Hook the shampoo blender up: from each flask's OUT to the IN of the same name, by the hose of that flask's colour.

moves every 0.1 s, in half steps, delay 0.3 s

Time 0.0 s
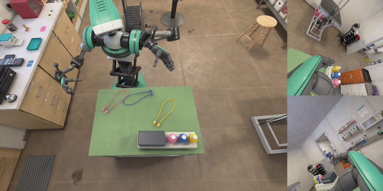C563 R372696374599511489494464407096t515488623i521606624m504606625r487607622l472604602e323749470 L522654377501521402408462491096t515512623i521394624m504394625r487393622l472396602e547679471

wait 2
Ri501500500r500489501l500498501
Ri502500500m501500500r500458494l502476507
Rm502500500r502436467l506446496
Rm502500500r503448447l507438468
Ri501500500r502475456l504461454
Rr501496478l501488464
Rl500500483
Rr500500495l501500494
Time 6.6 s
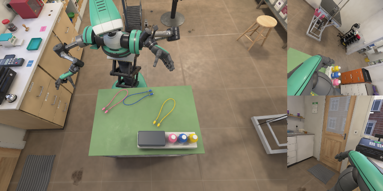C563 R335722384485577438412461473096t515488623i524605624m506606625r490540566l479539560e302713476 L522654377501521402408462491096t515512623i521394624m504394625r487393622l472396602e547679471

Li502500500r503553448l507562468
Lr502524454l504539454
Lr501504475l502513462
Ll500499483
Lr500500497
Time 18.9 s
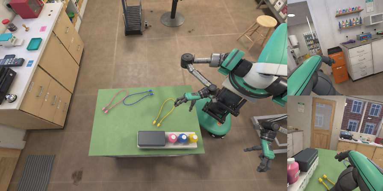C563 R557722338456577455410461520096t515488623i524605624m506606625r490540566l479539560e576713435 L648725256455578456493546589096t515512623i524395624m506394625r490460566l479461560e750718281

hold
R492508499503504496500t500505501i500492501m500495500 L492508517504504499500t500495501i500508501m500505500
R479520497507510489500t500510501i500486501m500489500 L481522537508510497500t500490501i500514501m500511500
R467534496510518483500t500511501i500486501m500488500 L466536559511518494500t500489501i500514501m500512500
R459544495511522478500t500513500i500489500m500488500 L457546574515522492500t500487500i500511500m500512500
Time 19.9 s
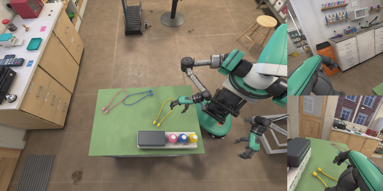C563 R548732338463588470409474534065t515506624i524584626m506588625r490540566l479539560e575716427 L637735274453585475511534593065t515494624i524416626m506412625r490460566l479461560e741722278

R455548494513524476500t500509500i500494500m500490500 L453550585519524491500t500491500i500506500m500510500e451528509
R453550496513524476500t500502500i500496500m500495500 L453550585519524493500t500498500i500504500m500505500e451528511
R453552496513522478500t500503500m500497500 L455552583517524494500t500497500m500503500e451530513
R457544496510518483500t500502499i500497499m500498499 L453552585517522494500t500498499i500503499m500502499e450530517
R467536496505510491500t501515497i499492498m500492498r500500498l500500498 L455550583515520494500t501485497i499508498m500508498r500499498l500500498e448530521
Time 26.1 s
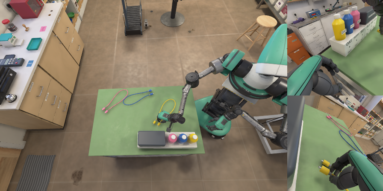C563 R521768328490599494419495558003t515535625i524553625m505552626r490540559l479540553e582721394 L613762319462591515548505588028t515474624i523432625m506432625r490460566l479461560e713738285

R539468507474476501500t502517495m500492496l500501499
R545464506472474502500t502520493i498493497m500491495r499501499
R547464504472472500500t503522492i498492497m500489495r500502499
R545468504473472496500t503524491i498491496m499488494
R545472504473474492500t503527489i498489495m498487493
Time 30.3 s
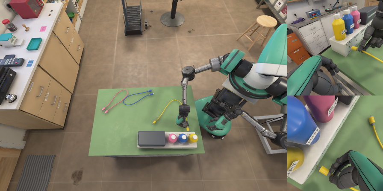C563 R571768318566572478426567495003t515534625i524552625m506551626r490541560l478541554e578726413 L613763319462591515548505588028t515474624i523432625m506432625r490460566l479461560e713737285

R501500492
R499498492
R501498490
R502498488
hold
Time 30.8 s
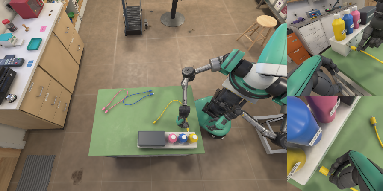C563 R571768316566572478426567494003t515534625i524552625m506551626r490541560l478541554e579727412 L613763319462591515548505588028t515474624i523432625m506432625r490460566l479461560e713737285

Rt501513496
Rt501514496m500494497
Rt501515495i499497499m500493497
Rt501516495i499496499
Rt501517494m499492496 Lt515494500i501489501m500495502r500500501
Rt501513496i500498499m499494497 Lt539477492i503464498m501478504r500500517l500501506
Rt501512497m499495498r500500501l501499501 Lt550457477i503441485m500445498r496473548l496492530
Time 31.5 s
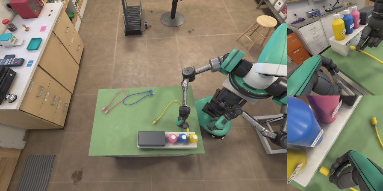C563 R571768316566572479426567495002t515534625i523552625m506551626r490541560l478541554e579727410 L613762319462591515548506588028t515474624i523432625m506432625r490460566l479461560e713737285

Rt501514496 Lt537443462i502442475m499430483r493422547l487458544
Rt501515496i499497499m500494497 Lt504440455m498439473r492402517l479427526
Rt501516495m500493497 Lt487459469i500484487r496424488l483429500
Rt501517495i499496499l500501500 Lt489482486i500493493m499491492r499465480l493463489
Rt501513496i500498499m499494497 Lt495497499i499505503m499504503r500488490l499487491
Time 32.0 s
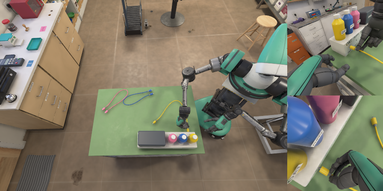C563 R571768316566572479426567495003t515534625i523552624m506551626r490541560l479540555e579727410 L613762319462591515548506588043t567437605i527376614m506380626r486436614l476453590e713737285

Rt501512497m499495498 Lt503502501i498528512m500523514r501505503l500500499
Rt501513496l500500501 Lt503503503i497549509m500546513r503531514l504513506
Rt501514496i499497499m500494497 Lt502504504i498548501m500556503r504554510l507533506
Rt501515495 Lt502504503i499532492m500543494r503551499l508540498
Rt501516495i499496499m499493497l501500499 Lm500521492r502531493l506529494
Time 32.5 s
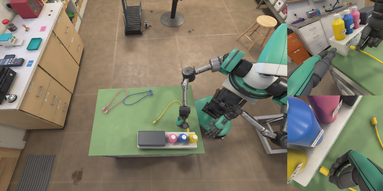C563 R571768316566572479426567495002t515534626i523552625m506551626r490541561l479540555e579727410 L613762319462591515548506588021t559398576i526369607m504356611r482359601l459385592e713737285

Rt501513497i500498500m499495498 Lt504503501m500507496
Rl501500500 Lr500504497l501505497
Rt501513496r500500501 Ll500503498
Ri500498499m499494497 L499498496
L496492486501500506500
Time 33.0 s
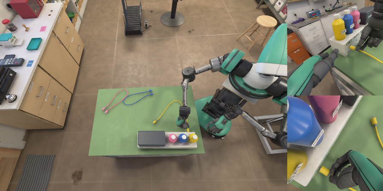C563 R571768316566572479426567495002t515533626i523551625m506551626r490541561l479540555e579727410 L613762319462591515548506588000t562403579i523419605m505415612r487419608l468428593e713737285

Rt501514496i500497499 L490486473500498514500
Rt501515496i499497499m500493497 L482476456499496522500
Rt501516496i499496499 L476470443500492530500
Rt501518495m500492497r500500499 L473478433500492532500e535500493
Rt501514496i500498499m499494497 L470490429499492534500e534504497
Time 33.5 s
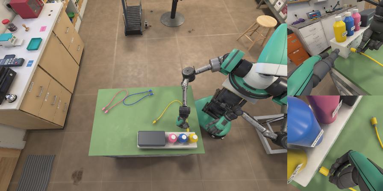C563 R571768316566572479426567495002t515533626i523551625m506551626r490541562l479540556e579727410 L612761317458590515547508588000t564404580i523419605m504416611r487421605l468431591e715737285

Ri500497499 L468500428499492534500e531510502
Rr500500501 L468508430499492534500
Rt501515496m499493497 L469518432500492532500
Rt501517495i499496498m499492496 L471526435500492528500
Rt501518494r500500499 L477524447499494520500
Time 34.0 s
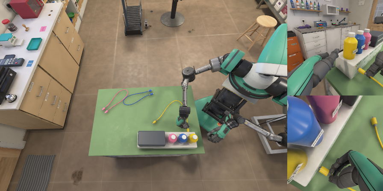C563 R571768316566572479426567495002t515533626i523551625m506550626r490541561l479540556e579727410 L604756300434575511538520590000t564404580i523419605m504416611r487421605l468431591e723738284

Rt501519494i499495498m500491496 L481522460500498512500
Rt502520493m500491495l500500499 L480520470e488504504
Rt502521493i498494498m500490495 L474522475e480502503
Rt502522493i498493498r499500499l500500499 L464526473e467504507
Rt502523492i498493497m498489495l500500499 L454532472e457508512
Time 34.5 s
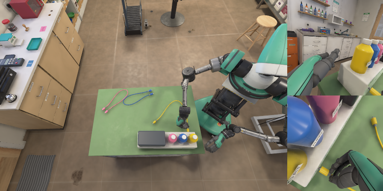C563 R571768316566572479426567495002t515534626i524551625m506550626r490541561l479540556e579727410 L596760286420560508529528592000t564404580i523419605m504416611r487421605l468431591e725744287

Rt501519494i499495498m497492496 L447526481e450508515
Rt500515496i500497499m498494497 L449516493e450506515
Rr500500501l500500501 L456510504e455504514
Rt501516496m499493497 L467506510e465504513
Rt501518494i499496498m499492496 L480502513e479504511
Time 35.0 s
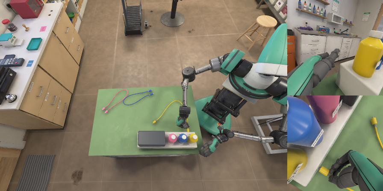C563 R571768316566572479425567495002t515533626i523550625m507550626r490541560l478540554e579727410 L586767280420559508529527592000t564404580i523419605m504416611r487421605l468431591e717745289

Rt501519494i498495498l501500500 L491500511e489504508
Rt501520493m499490495 L499500506e496502503
Rt501522493i498494498r500500499 L499500504500500502500e498502500
Rt501518494i499496498m498492496
Rt500515496i500497499m498494497 Li500502500
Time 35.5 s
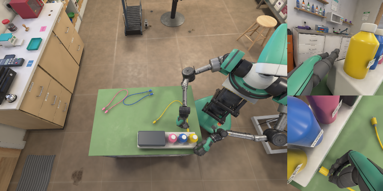C563 R571768316566572479426567495002t515533626i524551625m507550627r490541561l478540555e579726410 L579768282420559507529528592000t564404580i523419605m504416611r487421605l468431591e709746292

Rr500500501l500500501 L501498504
R503498490m499493497 L501500506i500503500
R504496485t501517495 L499500508
R506494483t501518494i499496498m499492496 L500502512
R506494481t501520494i499495498l501500499 L498502514i500505500
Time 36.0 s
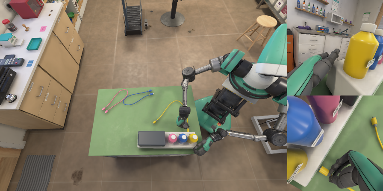C563 R571768316566572479426567495002t515533626i523550625m506550627r490541560l479540555e579727410 L579768282419559507528528592000t564404580i523418605m504416611r487421605l468431591e709746292

R505494479t501521494m499491496r500500499 L498502512
R507494477t502522493i499494498m500491495 Li500507500
R507492477t502523493m500490495l500500499 Li500508499
Rt502524492i498493497m499489494r500501499 Li501509499
Rt502526491i498492497 Li501510499
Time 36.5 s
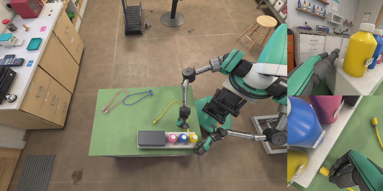C563 R571768315566572479425566496002t515533626i523550625m505550627r490541561l479540555e579727409 L579768283419559506527528592000t564404580i523415605m504416611r487421605l468431591e709746292

Rt502527491m498489494r500501498l500500499 Li501511499
Rt503528490i499491496m500488493 Li501511498
Rt504529489i499491496 Li501512498
Rt504530489i498490496m503487493r500500499l500501499 L498504516
R509494479t504531488i497489495m500486492 L499504520i500512498
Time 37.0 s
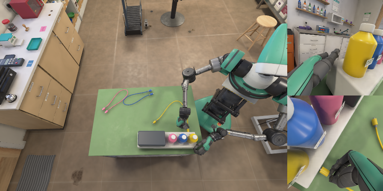C563 R571768314566573480425566496001t514533626i522550625m504549627r490542560l478540554e579726408 L579768283419558506527528592000t564404580i523416605m504416611r487421605l468431591e709746292

Rt504532487i497488495r500501499 L497504523i500513497
R511494478t504533487r500501499l501500499 L497506523
Rt504534486i497487494m498485491 Li500515496
R510494483t503535485i497486494r500500499 Li500516496
Rr500500499l500501499 Li500517495
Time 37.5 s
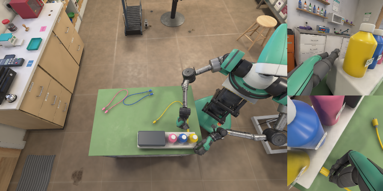C563 R571768313566572479425566495001t515534626i523551626m507549626r490542558l478541553e579726407 L579768283419558506527528592000t564404580i523415606m504416611r487421605l468431591e709747292

Li500518495
R511492480494500499500t504536485i493488495
Rt503531488i493491496m499487492 Li500519494
Rt502526491i495493497m499490494l500499501 L497504521i500519494
R510494487t502519494i498494498m500492496r500499501 L497504504i500520494
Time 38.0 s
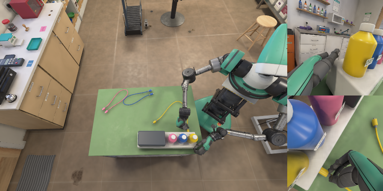C563 R570769314566573479425566497001t515533626i527549625m506549626r490543557l478542551e579726407 L579768283419558506527528592000t564404580i523415605m504416611r487421605l468431591e709747292

R511496492t502520494r500499502l501499502e498494502 L499504490i500520493
R510496499t503522493i498493497m501491495r500499503l501499502 L499506492
R510496501t501516496i499495498m500493497l501499502 L502506500
R508496503r500500502l500499502 Li499510496
R509496507t501517495m500492496r500500502 Li499508497
